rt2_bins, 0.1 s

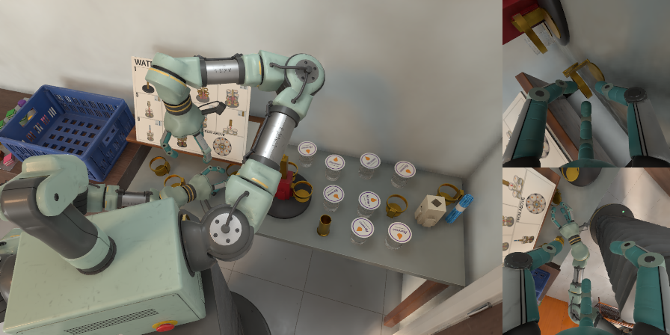R 335 -171 1178, -1 0 -100, -89 47 1, 82, tips 0 -49 147, 42 24 147, -43 24 147. L 460 -228 831, 45 -79 -42, -21 36 -91, 33, tips 0 24 147, 21 -12 146, -21 -12 147. Base. Camera -241 -244 1859, 57 -7 -82, -22 -97 -7

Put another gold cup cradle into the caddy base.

0 128 128 128 128 128 128 107 128 128 128 128 128 128 128 128 128 129 126 128 128 128 126 196 128 128 128 128 128 128 128 128 128 128 128 128
